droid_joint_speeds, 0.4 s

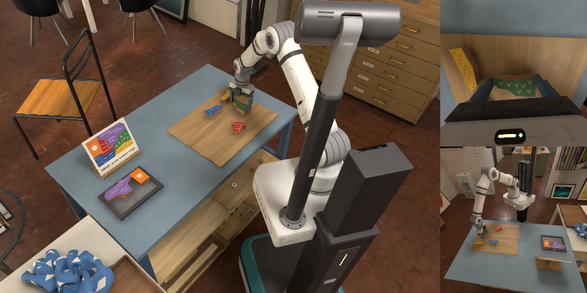R joints -12 52 90 0 38 -122, 644 119 41, 0 0 -100, -73 -68 0, 90. Torso joints 545. Base. Camera -584 514 1138, 65 -15 -74, -23 -97 0

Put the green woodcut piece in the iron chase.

[-0.26, -0.24, 0.27, 0.00, -0.03, 0.56, 0.27, 0.000, 0.000, 0.000, 0.000]
